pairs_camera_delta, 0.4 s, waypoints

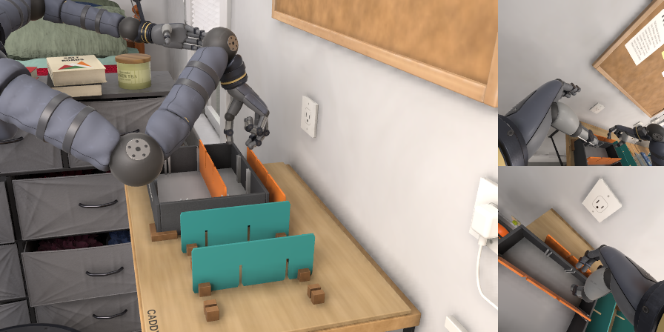R -18 -58 1160, -25 93 26, 90 12 42, 34, tips 15 22 124, 24 71 125, 6 71 125, -10 40 66, -21 39 60. L -176 -360 1457, 47 48 -75, -88 22 -41, 96, tips 15 12 123, 21 -106 124, 4 -106 125, -13 -107 122, -28 -104 102. Camera 1373, 2 -92 -39

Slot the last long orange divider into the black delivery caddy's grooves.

R: position x=+55 y=+18 z=-1 rotation rx=-26.2 ry=-9.3 rz=+4.4 grip=+1 thumb thumb_x=+0 thumb_y=+0 thumb_z=+0 index index_x=+0 index_y=+0 index_z=+0 middle middle_x=+0 middle_y=+0 middle_z=+0 ring ring_x=+0 ring_y=-1 ring_z=+0 little little_x=+1 little_y=+0 little_z=+0 | L: position x=+0 y=+0 z=+0
